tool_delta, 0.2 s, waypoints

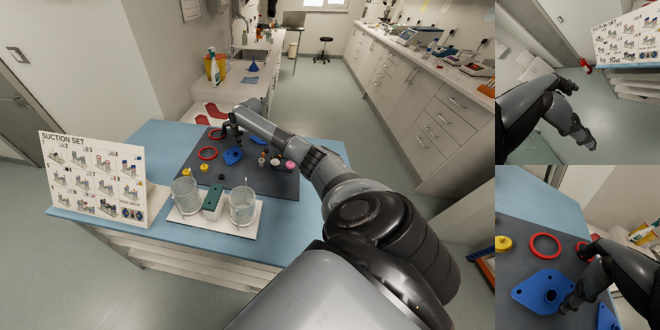R -77 521 704, -2 100 2, -71 -3 70, 96, tips 17 -12 122, 29 106 123, 6 107 125, -13 40 67. L -576 226 -128, 0 100 0, 62 0 -79, 96, tips 17 13 122, 29 -106 123, 6 -107 125, -18 -107 121. Base. Head -38 45. Camera 624, 0 71 71, 100 0 0

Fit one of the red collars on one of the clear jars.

R499499500500500500500t500500501i500500500m500500500r500500500 L500501499500500500500 B513501553 E500500
